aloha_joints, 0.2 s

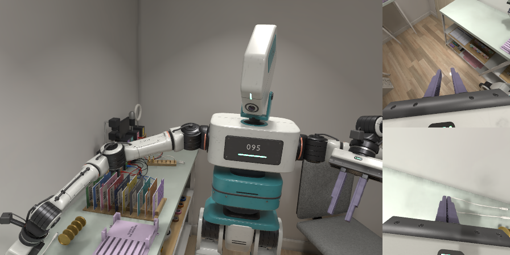R joints 71 62 -85 52 54 -67 83, 507 -728 81, 8 -57 -82, -99 -14 0, 2. L joints 98 73 -61 131 101 -84 27, 408 212 370, 47 -33 -82, -57 -82 0, 30. Torso joints 395. Base. Camera 1067 -106 767, -95 -13 -29, -15 99 5
[1.715, 1.266, -1.068, 2.278, 1.761, -1.471, 0.471, 0.23, 1.236, 1.085, -1.476, 0.902, 0.944, -1.169, 1.446, 0.01, 0.395, 0.000, 0.000, 0.000]

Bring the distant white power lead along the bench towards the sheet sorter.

[1.715, 1.266, -1.068, 2.278, 1.761, -1.471, 0.471, 0.23, 1.295, 1.132, -1.449, 0.976, 0.932, -1.257, 1.420, 0.02, 0.395, 0.000, 0.000, 0.000]
